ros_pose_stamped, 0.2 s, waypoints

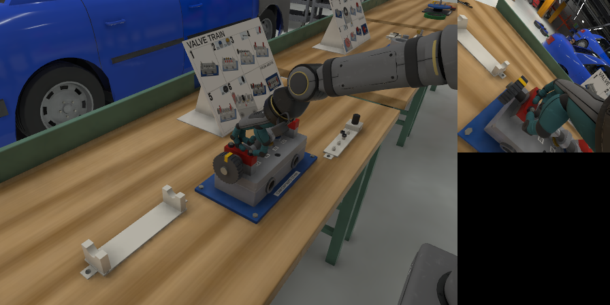R 544 5 979, 0 0 -100, 100 0 0, 9, tips 13 23 91, 15 54 92, 6 36 63. Base. Camera 229 527 1388, 48 -68 -56, -80 -59 3
pose: {position: {x: 0.5439, y: 0.0047, z: 0.9787}, orientation: {x: -0.706, y: -0.708, z: -0.001, w: 0.001}}
gripper: {position: 0.0093}
thumb: {thumb_x: 0.0125, thumb_y: 0.0235, thumb_z: 0.0909}
index: {index_x: 0.0145, index_y: 0.0544, index_z: 0.0918}
middle: {middle_x: 0.0056, middle_y: 0.0363, middle_z: 0.0625}
base: {forward: 0.0000, left: 0.0000, turn_left: 0.000}

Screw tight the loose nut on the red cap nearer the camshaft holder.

pose: {position: {x: 0.5417, y: 0.0029, z: 0.9785}, orientation: {x: -0.707, y: -0.707, z: 0.000, w: 0.001}}
gripper: {position: 0.0066}
thumb: {thumb_x: 0.0195, thumb_y: 0.0260, thumb_z: 0.0892}
index: {index_x: 0.0147, index_y: 0.0534, index_z: 0.0913}
middle: {middle_x: 0.0056, middle_y: 0.0364, middle_z: 0.0618}
base: {forward: 0.0001, left: 0.0003, turn_left: 0.000}
